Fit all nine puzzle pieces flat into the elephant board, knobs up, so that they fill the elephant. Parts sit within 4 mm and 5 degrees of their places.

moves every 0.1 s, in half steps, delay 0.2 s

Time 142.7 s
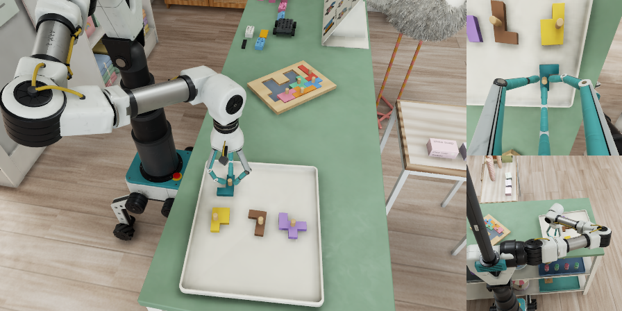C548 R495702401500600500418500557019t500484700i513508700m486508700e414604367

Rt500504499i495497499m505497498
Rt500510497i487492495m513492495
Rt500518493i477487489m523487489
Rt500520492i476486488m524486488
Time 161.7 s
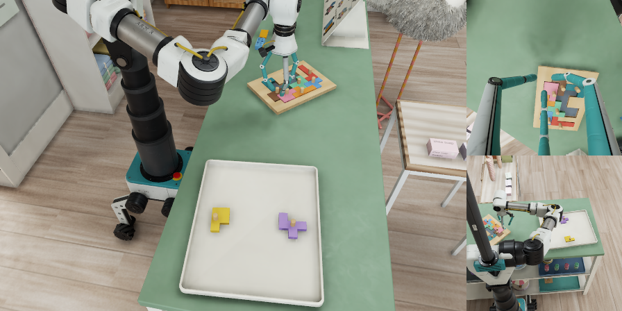C548 R536688480500600500485500599037t500475699i522512699m478512699e482620409

R497496315498480500500
R499496314498480500500
R497498315498480500500
R497498315500482500500
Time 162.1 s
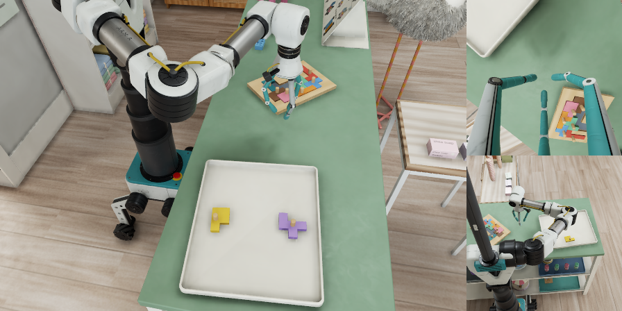C548 R536687451500600500476500597038t500475699i522512699m478512699e469616392

R497498313500482500500
R497498313500482500500e427474451
R497498313498482500500e436474460
R497500313498482500500e448476469
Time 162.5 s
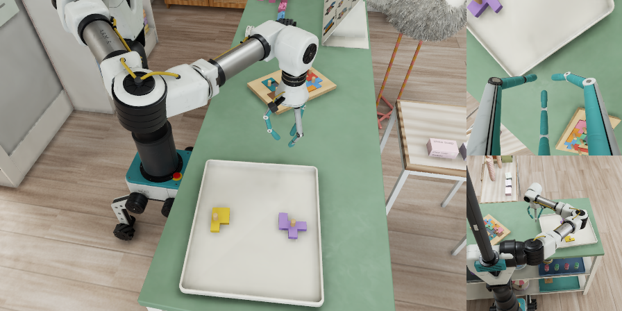C548 R536687423500600501466499594038t500475699i522512699m478512699e456612382

R497506315498482500500
R497514317498482500500
R498528330498484498500
R497540350498488498500
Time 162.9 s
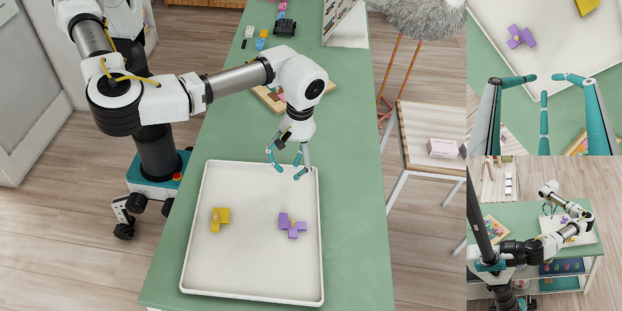C548 R536688394499600500457499590038t500475699i522512699m478512699e447608376

R497548390
R496548430
R498536466
hold
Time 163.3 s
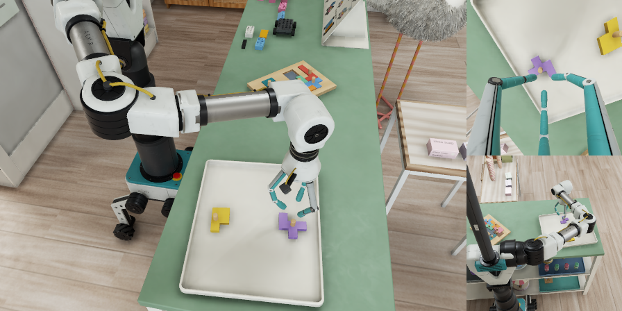C548 R536695371500600501452499588038t500475699i522512699m478512699e444609375

hold
R498500500
R498498502
hold
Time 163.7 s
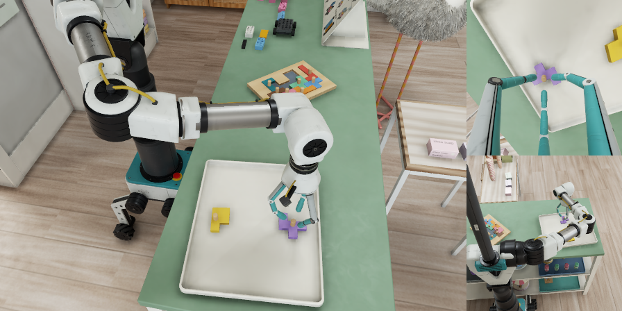C548 R536698368500600500451500587038t500475699i522512699m478512699e445611376

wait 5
R498494504
hold
R498494504500498500500
R498496502
hold
hold
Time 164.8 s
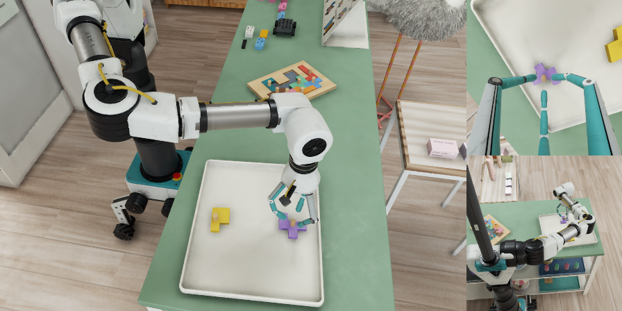C548 R536698368500600500451500587038t500475699i522512699m478512699e445611375

R500510500t500504500i496498500m504498500
R500524500t500510500i491495500m509495500
R500532500t500511500i490494500m510495500
R498530500t500506500i496497500m505497500
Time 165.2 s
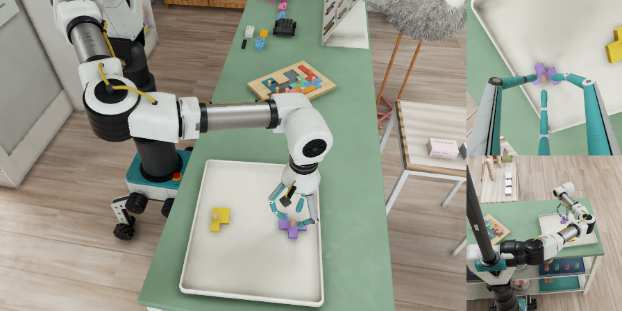C548 R536699368500600500451500587033t500477699i520511699m480511699e445611376

R498520502t500505499i493496498m507496498
Rt500501500i499499500m501499500
Rt500501500i497499499m503498499
Rt500508497i488494496m511494496
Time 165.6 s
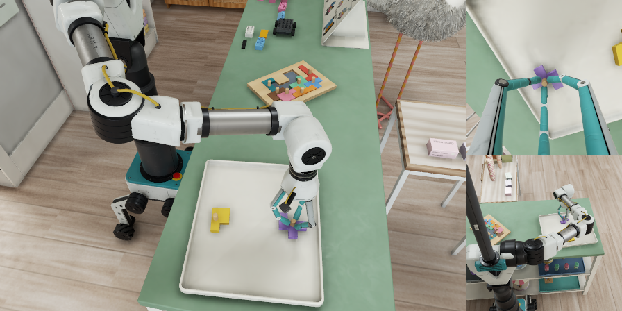C548 R536704367500600500451500587013t500487698i511506698m489506698e446613376

Rt500517494i479488491m521488491
R498496502t500519493i476486489m524487489
R498490502t500518493m524487489
R498480502i476487488m524486488
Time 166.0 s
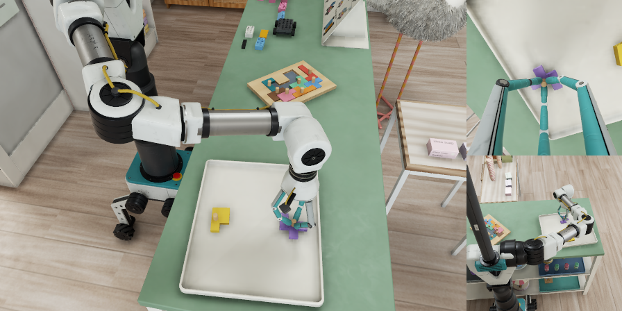C548 R536704367500600500451500587008t500489698i508505698m491505698e446613376

R498460502e500482496
R498444504
R498438502
R498442502
